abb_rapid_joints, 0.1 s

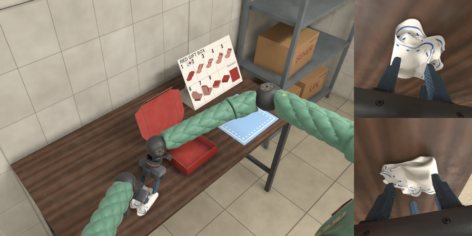R joints 82 15 -101 83 95 -59 -34, 806 164 56, -5 34 -94, -99 -14 0, 60. L joints 90 51 -113 103 95 -46 -25, 784 221 55, 12 -37 -92, 95 31 0, 40. Torso joints 708. Base. Camera 128 654 1214, 53 -52 -68, -70 -71 0
T_ROB_R: MoveAbsJ [82.3,15.1,-100.6,82.6,95.1,-59.1,-33.7], vmax, fine, tool0;
T_ROB_R: g_MoveTo 60.0;
T_ROB_L: MoveAbsJ [90.5,50.7,-113.0,102.5,94.7,-46.3,-24.7], vmax, fine, tool0;
T_ROB_L: g_MoveTo 40.2;
Set_torso [708.4];
Set_base [0.0,0.0,0.0];

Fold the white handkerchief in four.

T_ROB_R: MoveAbsJ [82.2,15.1,-100.9,82.5,95.0,-58.6,-33.5], vmax, fine, tool0;
T_ROB_L: MoveAbsJ [90.2,50.6,-113.0,102.3,94.9,-46.2,-25.2], vmax, fine, tool0;
